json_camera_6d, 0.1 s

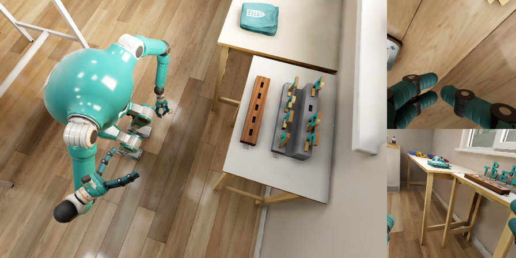R -263 127 779, 70 -63 33, 71 54 -46, 126, tips 0 -75 146, 12 74 147, -12 74 147. L -239 -114 1669, 4 70 71, 96 -23 18, 4, tips 0 -3 138, 12 -23 147, -12 -23 147. Base. Camera 1647, 0 -38 -92
{"right": {"position": [-0.263, 0.127, 0.779], "rotation": [-0.113, -0.559, -0.821, 0.706, 0.536, -0.463], "gripper": 0.126, "thumb": [0.000, -0.075, 0.146], "index": [0.012, 0.074, 0.147], "middle": [-0.012, 0.074, 0.147]}, "left": {"position": [-0.239, -0.114, 1.669], "rotation": [-0.290, -0.672, 0.682, 0.956, -0.230, 0.181], "gripper": 0.004, "thumb": [0.000, -0.003, 0.138], "index": [0.012, -0.023, 0.147], "middle": [-0.012, -0.023, 0.147]}, "base": [0.000, 0.000, 0.000]}

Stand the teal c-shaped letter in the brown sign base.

{"right": {"position": [-0.263, 0.127, 0.779], "rotation": [-0.113, -0.559, -0.821, 0.706, 0.536, -0.463], "gripper": 0.126, "thumb": [0.000, -0.075, 0.146], "index": [0.012, 0.074, 0.147], "middle": [-0.012, 0.074, 0.147]}, "left": {"position": [-0.235, -0.144, 1.687], "rotation": [-0.531, -0.656, 0.536, 0.845, -0.458, 0.276], "gripper": 0.003, "thumb": [0.000, -0.002, 0.139], "index": [0.012, -0.023, 0.147], "middle": [-0.012, -0.023, 0.147]}, "base": [0.000, 0.000, 0.000]}
